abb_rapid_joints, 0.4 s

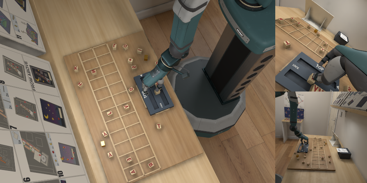R joints -11 54 128 -40 15, 486 109 70, 0 15 -99, 100 0 0, 15, tips 15 27 124, 15 70 126, 6 44 74. Torso joints 779. Base. Camera 753 526 1206, -17 -35 -92, -92 38 2
MoveAbsJ [-11.4,54.3,128.1,-40.0,14.6], vmax, fine, tool0;
g_MoveTo 14.7;
Set_thumb [15.5,27.0,123.5];
Set_index [15.4,69.6,125.7];
Set_middle [6.5,44.0,73.8];
Set_torso [778.5];
Set_base [0.0,0.0,0.0];

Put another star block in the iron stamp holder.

MoveAbsJ [-11.2,52.4,129.9,-40.0,14.2], vmax, fine, tool0;
g_MoveTo 17.1;
Set_thumb [14.5,25.0,124.5];
Set_index [15.3,69.8,125.7];
Set_middle [6.4,43.9,73.9];
Set_base [0.1,0.0,0.0];
